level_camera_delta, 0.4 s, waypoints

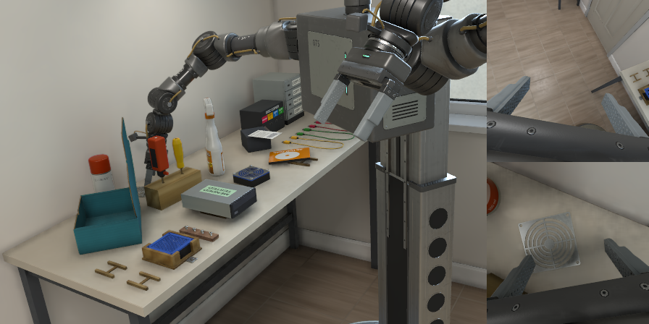R -402 703 1781, -31 95 0, -1 0 100, 106. L 128 264 827, -59 76 -26, -38 2 93, 110. Base. Camera 1520, -4 35 93, 99 10 0

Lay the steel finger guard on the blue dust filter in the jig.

R474521469500501500500 L500500500 B500500500
